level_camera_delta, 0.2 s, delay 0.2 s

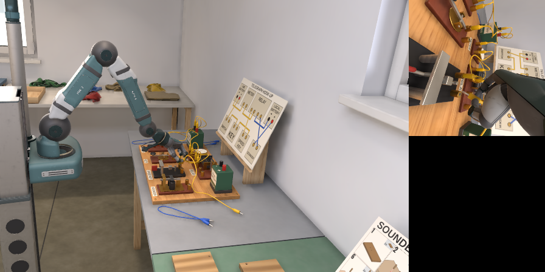R -41 665 1523, 60 75 -29, 45 -2 89, 0, tips 18 36 107, 18 56 109, 7 45 63. Base. Camera 755, 2 33 94, 100 -7 0

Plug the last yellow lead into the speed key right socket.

R500497500500500500500t504525483i506476481m500500500
